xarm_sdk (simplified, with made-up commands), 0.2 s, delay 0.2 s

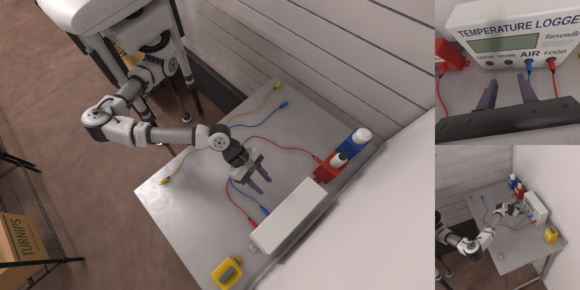R 845 -71 92, 75 9 -66, 14 -99 2, 40. Base. Camera 920 -255 803, -37 23 -90, 69 72 -10
arm.set_servo_cartesian([845.1, -70.6, 92.3, 178.6, -48.8, 9.1])
arm.set_gripper_position(309)
base.move(0.0, 0.0, 0.0)

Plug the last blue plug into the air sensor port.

arm.set_servo_cartesian([800.1, 3.2, 101.6, 178.8, -48.6, 27.0])
base.move(-0.1, 0.0, 0.0)
